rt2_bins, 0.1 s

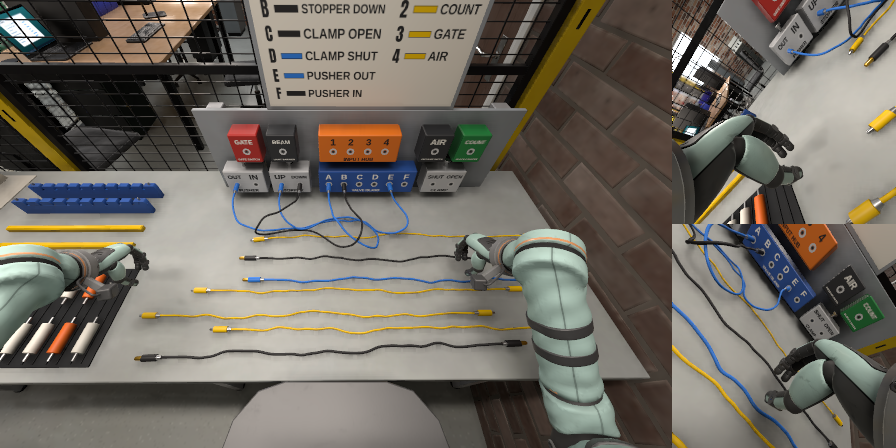R 408 -278 70, -1 -5 -100, 100 7 -2, 23, tips 13 22 105, 20 57 105, 5 57 105. L 384 424 68, -1 5 -100, -100 -6 1, 22, tips 12 -22 105, 20 -57 106, 5 -57 105. Base. Head 0 45. Camera 144 6 551, 61 0 -79, 0 -100 0

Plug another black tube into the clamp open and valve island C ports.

0 127 128 128 128 127 128 184 128 128 128 128 128 128 128 128 128 127 128 129 128 128 128 185 128 128 128 128 128 128 128 128 128 110 119 128 128 128
